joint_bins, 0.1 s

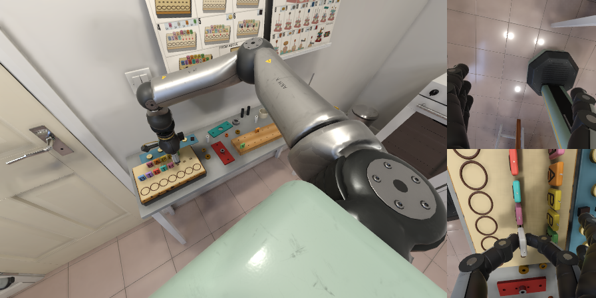R joints 98 26 -110 93 -72 3 164, 564 -130 100, 6 -1 -100, 99 -12 6, 1, tips 0 -9 143, 23 78 144, 0 9 145, -23 82 144. L joints -9 123 16 134 -69 25 -124, 368 366 260, 0 0 -100, 0 -100 0, 126, tips 0 76 145, 23 -74 147, 0 -74 147, -23 -74 147. Torso joints 739. Base. Head -37 51. Camera 116 -44 661, 50 -39 -77, -61 -80 0

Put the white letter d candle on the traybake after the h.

128 128 128 128 128 128 128 0 128 128 128 128 128 128 128 128 128 128 128 128 128 128 128 128 128 128 128 255 128 128 128 128 128 128 128 128 128 128 128 128 128 128 128 128 128 128
